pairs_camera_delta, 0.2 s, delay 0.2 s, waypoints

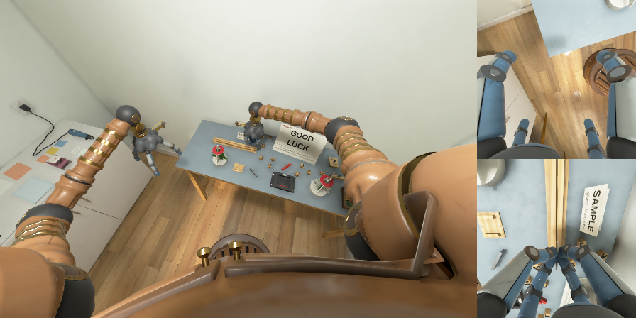R 94 -114 1081, 0 53 85, 88 -40 25, 1, tips 0 -10 179, 12 2 178, 2 11 178, -9 -2 177. L -436 -19 867, 0 54 84, 98 -16 10, 195, tips 0 110 179, 110 0 179, 0 -110 179, -110 0 179. Camera 937, 0 -53 -84

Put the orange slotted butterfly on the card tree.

R: position x=-49 y=-22 z=-67 rotation rx=-0.6 ry=-0.1 rz=+0.1 grip=-1 thumb thumb_x=+0 thumb_y=+10 thumb_z=-5 index index_x=-14 index_y=-5 index_z=-8 middle middle_x=-4 middle_y=-14 middle_z=-8 ring ring_x=+8 ring_y=+4 ring_z=-5 | L: position x=-1 y=+0 z=+0 rotation rx=+0.1 ry=+0.0 rz=+0.0
